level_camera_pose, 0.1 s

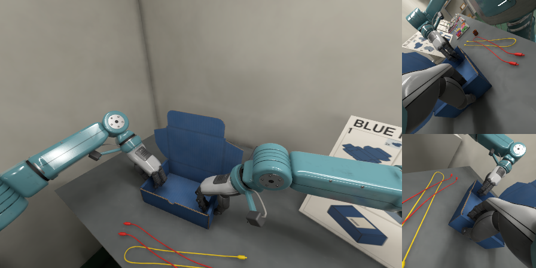R 33 406 269, -1 100 0, -87 -1 49, 16, tips 15 40 123, 21 69 125, 4 72 123. L -157 413 363, 2 100 3, -92 0 39, 3, tips 12 -38 123, 17 -55 123, 3 -56 123. Base. Head 8 31. Camera 1244, 0 52 86, 100 0 0
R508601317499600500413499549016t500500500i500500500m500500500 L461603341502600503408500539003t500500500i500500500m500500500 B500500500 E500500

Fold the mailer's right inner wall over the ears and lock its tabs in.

R508601317494600501413494549001t503526488i499480494m500499500 L460608340500600501408500540000t507470486i503517492m501509496
